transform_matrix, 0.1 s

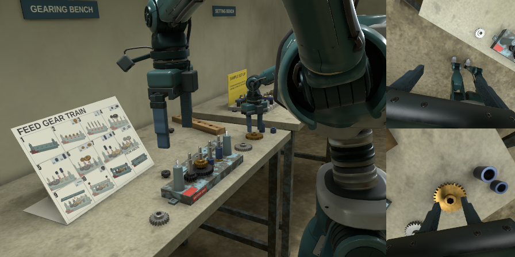R 298 -575 44, -1 0 -100, -72 -70 1, 44. L 324 261 307, 0 0 -100, 0 -100 0, 110. Base. Camera 97 792 492, 32 -90 -30, -94 -32 -6
right matrix: 0.698 -0.716 -0.006 0.298 -0.716 -0.698 -0.003 -0.575 -0.002 0.006 -1.000 0.044; gripper: 0.044
left matrix: 1.000 0.000 0.000 0.324 0.000 -1.000 -0.001 0.261 0.000 0.001 -1.000 0.307; gripper: 0.110
base: 0.000 0.000 0.000

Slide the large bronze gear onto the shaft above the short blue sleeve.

right matrix: 0.699 -0.715 -0.006 0.298 -0.715 -0.699 -0.004 -0.575 -0.001 0.007 -1.000 0.027
